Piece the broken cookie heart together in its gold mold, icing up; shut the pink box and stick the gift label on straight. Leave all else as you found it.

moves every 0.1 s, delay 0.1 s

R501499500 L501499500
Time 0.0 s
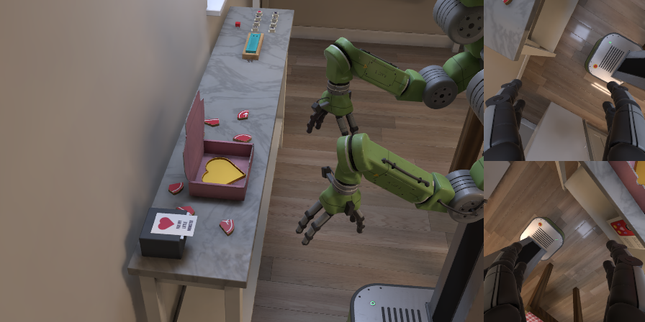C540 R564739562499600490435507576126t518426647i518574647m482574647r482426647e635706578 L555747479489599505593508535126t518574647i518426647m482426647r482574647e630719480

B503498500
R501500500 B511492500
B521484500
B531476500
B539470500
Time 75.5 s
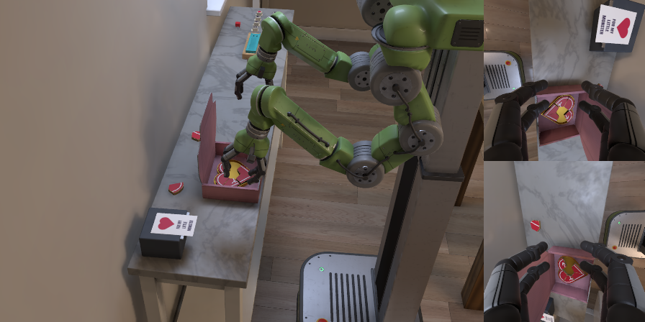C540 R505743620471596503595529492050t518467647i518533647m482533647r482467646e592717619 L498748533470595502405470508051t518533646i518467646m482467647r482533647e580730521

R501515501
hold
hold
hold
L501500500
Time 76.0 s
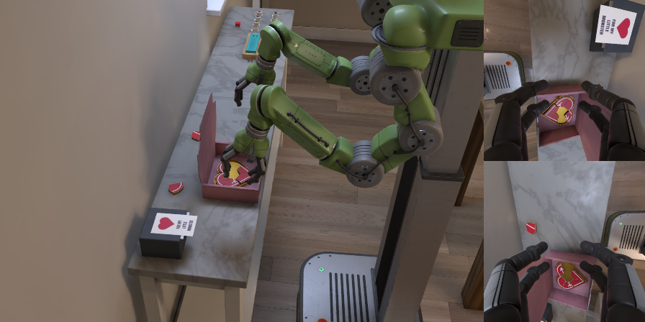C540 R505749621471596503595529492050t518467647i518533647m482533647r482467646e593721619 L498748533471596502405470508051t518533646i518467646m482467647r482533647e580730521

hold
hold
L501500501
hold
hold
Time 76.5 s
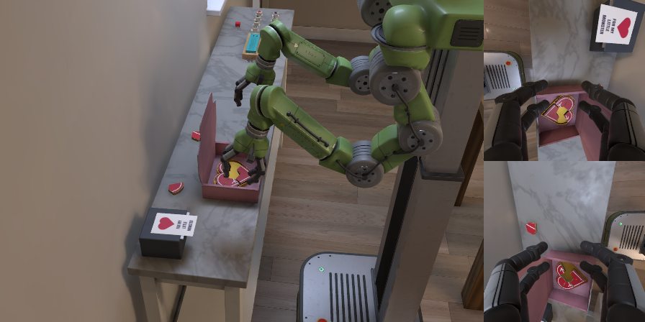C540 R505749621471596503595529492050t518467647i518533647m482533647r482467646e593721619 L498749534471596502405471508051t518533646i518467646m482467647r482533647e580730521

hold
B500502501
B501509505
L501499499 B502519510
B502529516
B502538521
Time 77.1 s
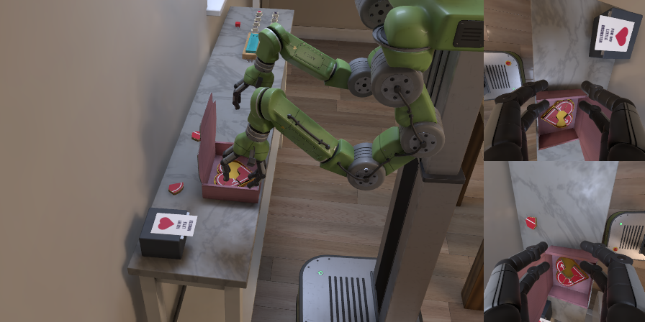C540 R503749614470596501595530494050t518467647i518533647m482533647r482467646e592721614 L498748527470596501405470506051t518533646i518467646m482467647r482533647e580730517

B502546525
B503552527
B503557530
B503560532
B502561533
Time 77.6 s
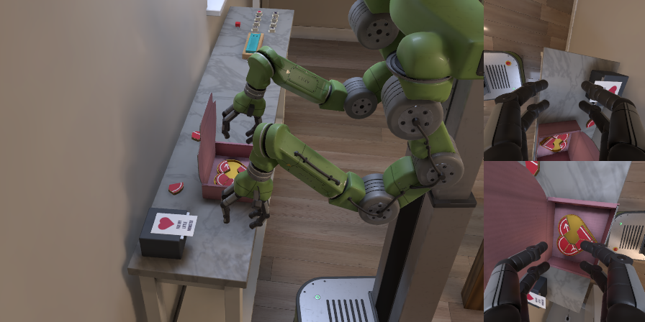C540 R496749574471596499595529504050t518467647i518533647m482533647r482467646e584721586 L499749486471596498405471496051t518533646i518467646m482467647r482533647e583730488

B502560533
B502558532
R502499500 B503555530
B503549527
B502543523
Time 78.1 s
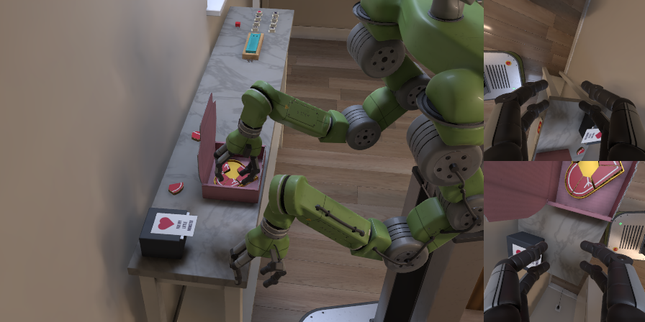C540 R493748527471596496594530516050t518467647i518533647m482533647r482467646e579721550 L507749441471596495406471485051t518533646i518467646m482467647r482533647e590730453

B502535519
B502526514
B501516509
hold
hold
